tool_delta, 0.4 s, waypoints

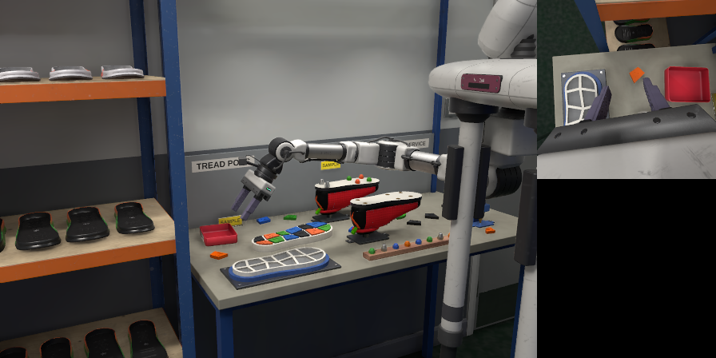R -92 443 1426, -57 81 -15, -47 -18 86, 56. Base. Camera 597, 0 23 97, 100 2 0

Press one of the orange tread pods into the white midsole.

R481533590534509486500 B500500500
